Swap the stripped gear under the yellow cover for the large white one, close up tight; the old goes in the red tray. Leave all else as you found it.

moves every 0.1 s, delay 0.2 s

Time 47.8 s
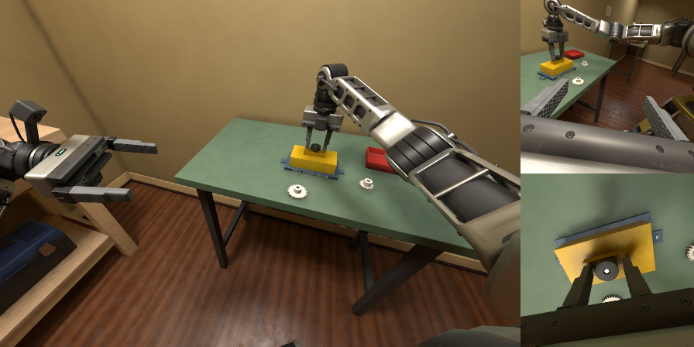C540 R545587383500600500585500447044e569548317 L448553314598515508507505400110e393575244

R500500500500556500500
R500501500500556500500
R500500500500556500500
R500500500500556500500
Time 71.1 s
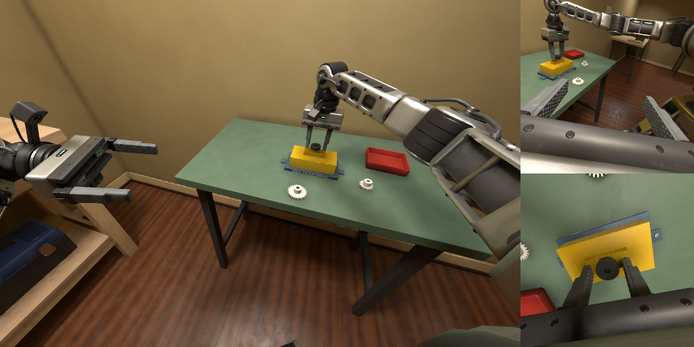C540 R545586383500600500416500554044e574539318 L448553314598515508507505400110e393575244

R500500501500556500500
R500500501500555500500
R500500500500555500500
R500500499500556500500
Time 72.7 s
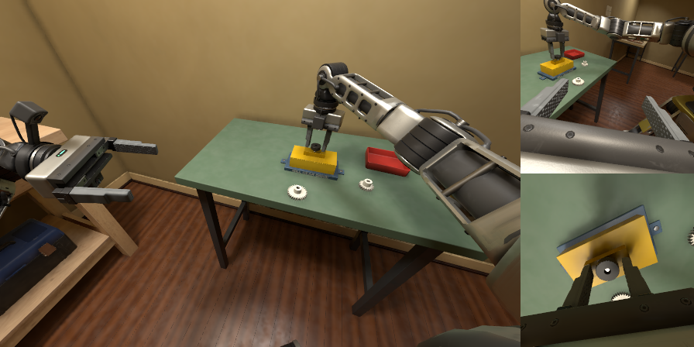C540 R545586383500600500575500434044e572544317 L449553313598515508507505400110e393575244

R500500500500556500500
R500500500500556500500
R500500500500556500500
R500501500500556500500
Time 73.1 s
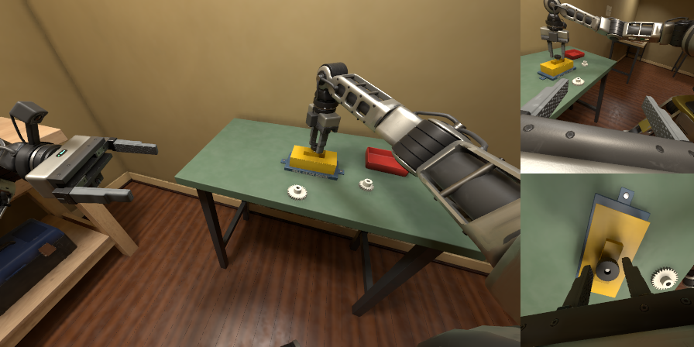C540 R545586384500600500492500400044e571545318 L449553313598515508507505400110e393575244

R500501500500555500500
R500500500500550500500
R500500500500531500500
hold
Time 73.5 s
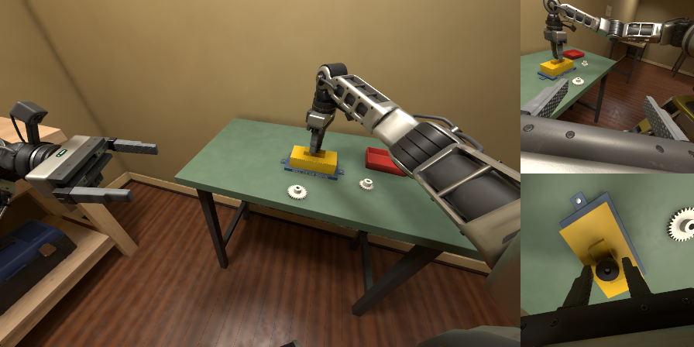C540 R545587384500600500431500428044e570546318 L448553313598515508507505400110e393575244

hold
R500500500500500500460
R500500500500500500460
R500500500500500500465
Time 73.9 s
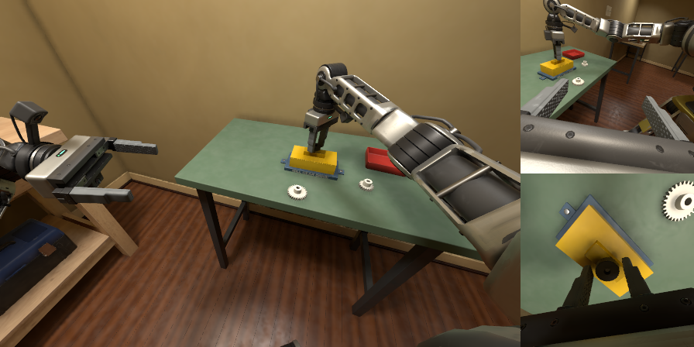C540 R545587384500600500424500435035e570546318 L448553313598515508507505400110e393575244

hold
hold
R500499500500485500500
R500499500500463500500
R500498500500449500500
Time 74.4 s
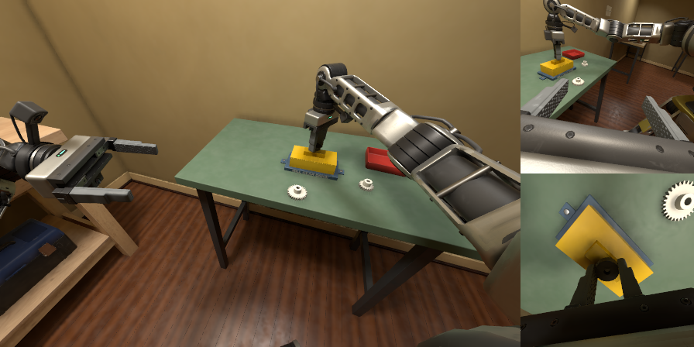C540 R545587383500600500429500429031e570546318 L448553314598515508507505400110e393575244

R500498500500445500500
R500498500500444500500
R500497500500444500500
R500497500500444500500
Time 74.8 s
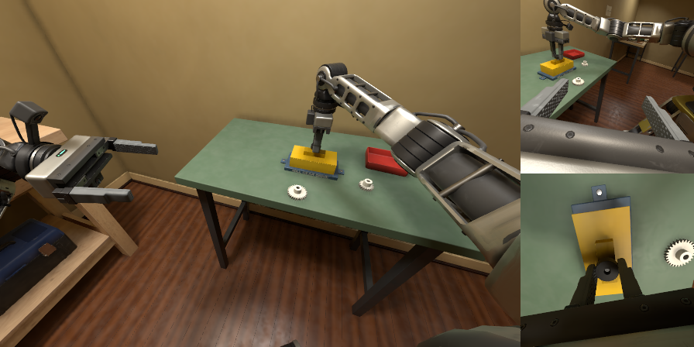C540 R545587383500600500500500400031e571545317 L448553313598515508507505400110e393575244

R500497500500444500500
R500497500500444500500
R500497500500444500500
R500497500500444500500
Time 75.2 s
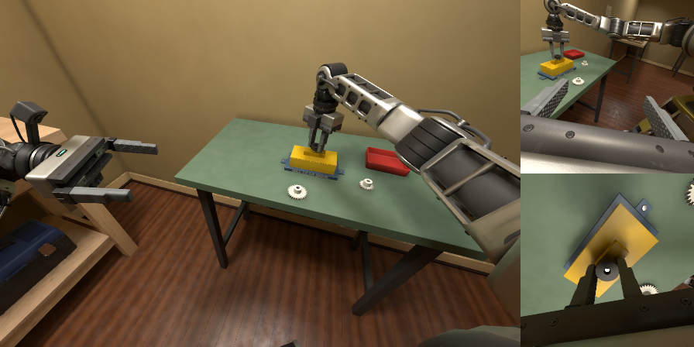C540 R545587383500600500573500432031e572543317 L448553313598515508507505400110e393575244

R500497500500445500500
R500497500500445500500
R500497500500444500500
R500497500500444500500
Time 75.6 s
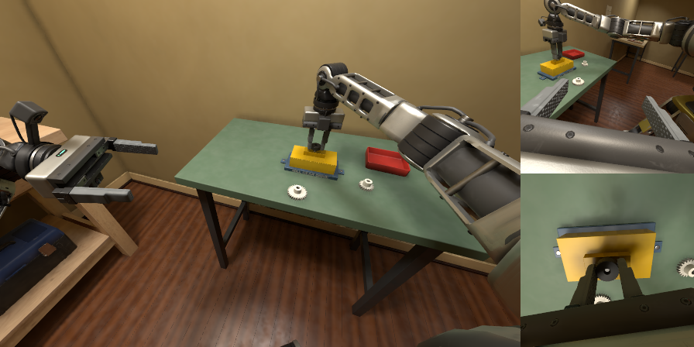C540 R545587383500600500600500507031e573542317 L448553313598515508507505400110e393575244

R500497500500444500500
R500497500500444500500
R500497500500444500500
R500497500500444500500
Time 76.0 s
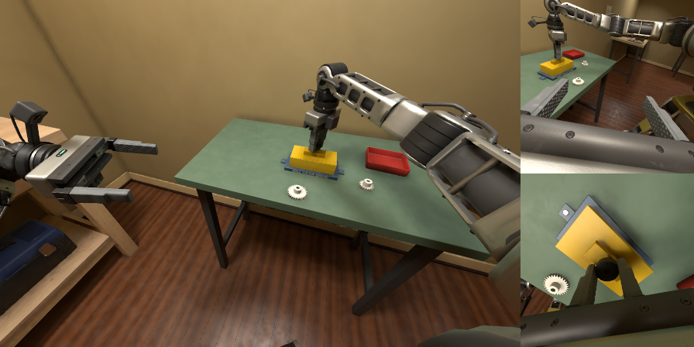C540 R545587383500600500563500578031e573540317 L448553313598516508507505400110e393575244

R500497500500444500500
R500497500500444500500
R500497500500444500500e499500500
R500497500500444500500
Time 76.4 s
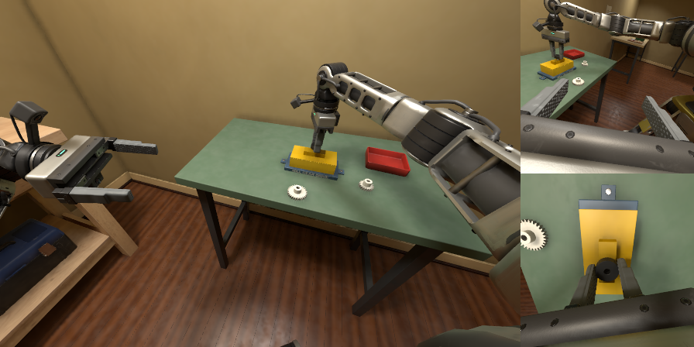C540 R545586383500600500485500599031e573539318 L448553313598515508507505400110e393575244

R500497500500444500500
R500497500501444500500
R500497500501444500500
R500497500500444500500
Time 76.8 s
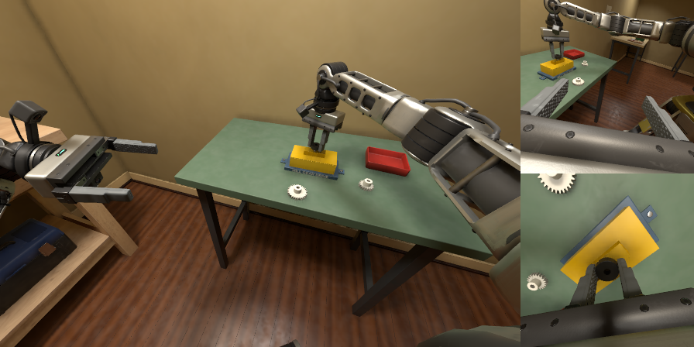C540 R545586383500600500417500556031e574539317 L448553313598515508507505400110e393575244

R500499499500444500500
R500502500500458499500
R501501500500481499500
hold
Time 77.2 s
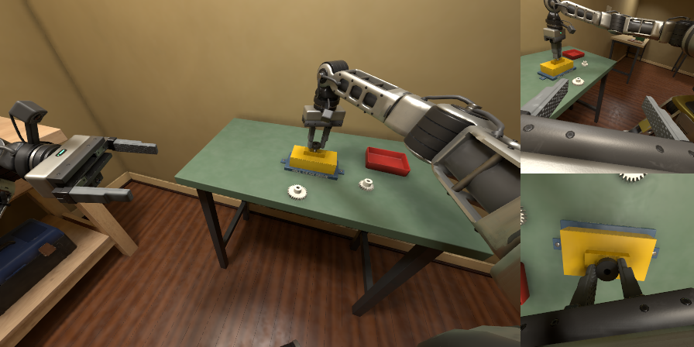C540 R545585384500600500401500485031e574538318 L449553314598515508507505400110e393575244

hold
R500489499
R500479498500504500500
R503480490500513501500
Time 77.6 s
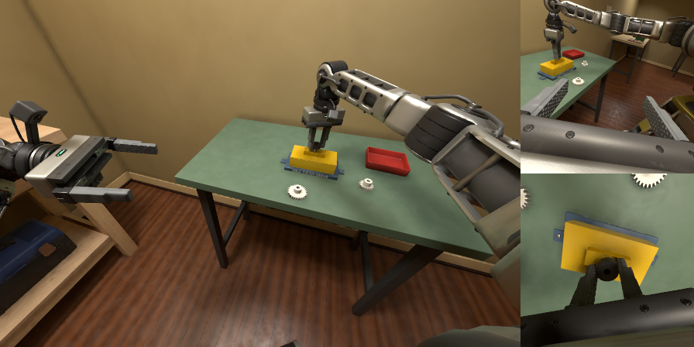C540 R545584383501600500402501481031e574537318 L449553314598515508507505400110e393575244

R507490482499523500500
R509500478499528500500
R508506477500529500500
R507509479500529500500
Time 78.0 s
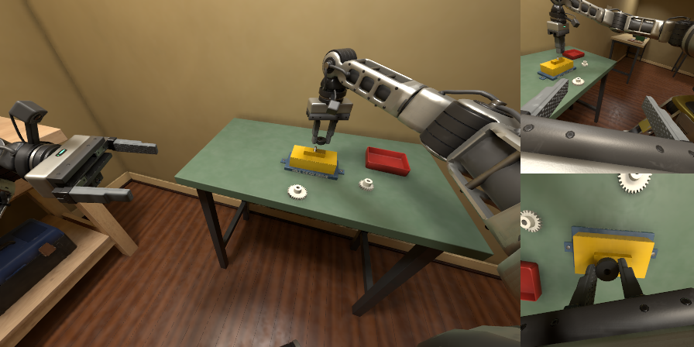C540 R547579377500600500401500510031e582536315 L449553313598515508507505400110e393575244

R507510480500529501500
R507511482500529501500
R507511482499530500500
R506511483499530500500
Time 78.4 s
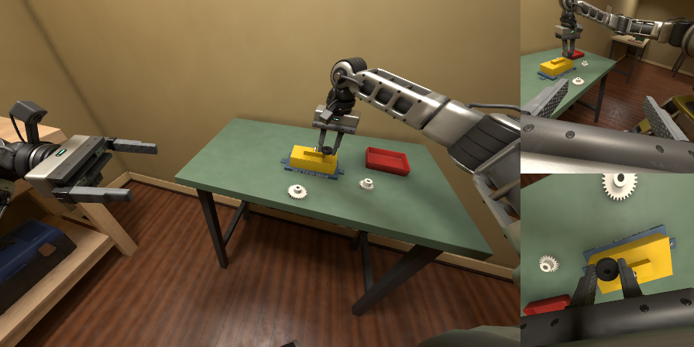C540 R551583369500600501414500551031e591540310 L448553313598515508507505400110e393575244

R506512483500529500500
R506513484500529500500
R506513484500530500500
R506513484500530500500
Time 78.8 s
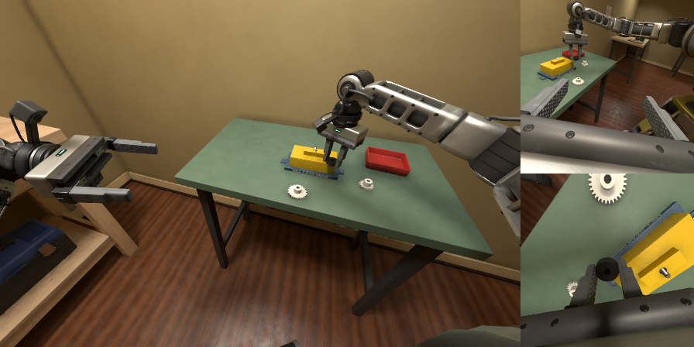C540 R554589360500600500448500586031e598542305 L449553313598515508507505400110e393575244

R506514484500529500500
R506516484500529501500
R505518484500529501500
R505521485499529500500
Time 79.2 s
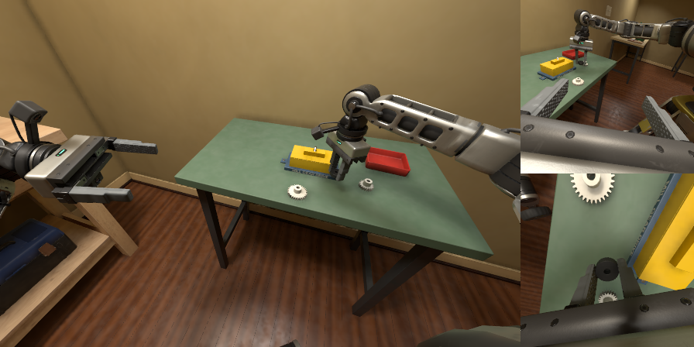C540 R556595354500600501489499599031e603544300 L448553314598515508507505400110e393575244

R505522487499528500500
R503520492500519500500
R501515497500509500500
R500508499500503500500
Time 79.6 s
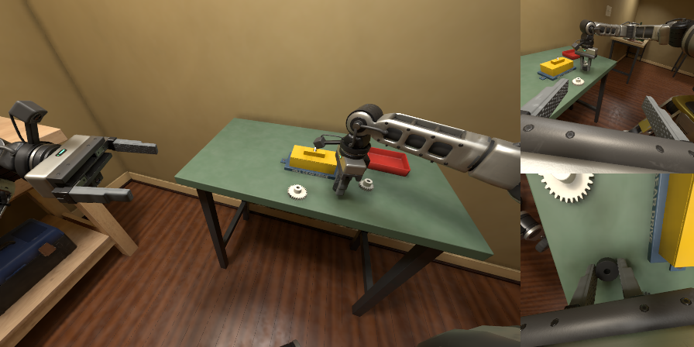C540 R558603349500600500521500598031e607546296 L449553313598515508507505400110e393575244

hold
hold
R500501500500500500519
hold
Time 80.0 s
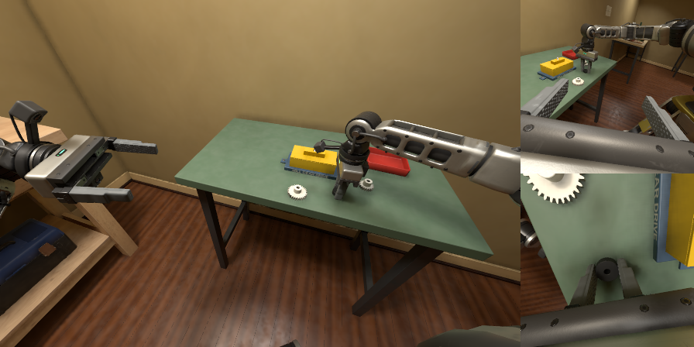C540 R558605349500600500524500597031e607547296 L449553313598515508507505400110e393575244

hold
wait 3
R499488501500504502540
R498477502501510504540
R495472504503517507537
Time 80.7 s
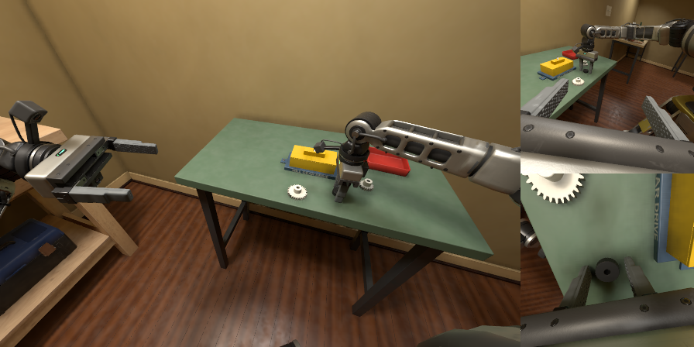C540 R558605349500600500524500597050e607546296 L448553313598515508507505400110e393575244

R492474506505523510500
R490477510506526511500
R488480512507526511500
R487483515508525510500
